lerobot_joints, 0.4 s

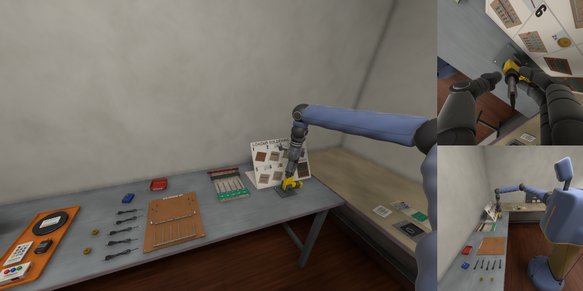R joints 107 63 -111 84 -84 8 160, 767 -640 950, 0 0 -100, 63 -78 0, 32, tips 0 -28 177, 15 27 178, -15 26 178. Torso joints 677. Base. Head -16 27. Camera 144 -34 1522, 86 -24 -46, -27 -96 0
{"j1.pos": 106.5, "j2.pos": 63.4, "j3.pos": -111.2, "j4.pos": 83.8, "j5.pos": -84.4, "j6.pos": 7.5, "j7.pos": 160.3, "grip.pos": 21, "thumb_x.pos": 0.0, "thumb_y.pos": -28.2, "thumb_z.pos": 177.0, "index_x.pos": 15.2, "index_y.pos": 26.5, "index_z.pos": 177.8, "middle_x.pos": -15.2, "middle_y.pos": 26.4, "middle_z.pos": 178.4, "t1.pos": 676.7, "forward.pos": 0.0, "left.pos": 0.0, "turn_left.pos": 0.0, "pan.pos": -15.8, "tilt.pos": 26.9}

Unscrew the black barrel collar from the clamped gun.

{"j1.pos": 107.9, "j2.pos": 63.1, "j3.pos": -113.5, "j4.pos": 84.0, "j5.pos": -83.5, "j6.pos": 8.2, "j7.pos": 160.2, "grip.pos": 14, "thumb_x.pos": 0.0, "thumb_y.pos": -22.2, "thumb_z.pos": 176.0, "index_x.pos": 15.2, "index_y.pos": 22.5, "index_z.pos": 177.8, "middle_x.pos": -15.2, "middle_y.pos": 20.4, "middle_z.pos": 177.4, "t1.pos": 678.7, "forward.pos": 0.0, "left.pos": 0.0, "turn_left.pos": 0.0, "pan.pos": -15.9, "tilt.pos": 26.8}
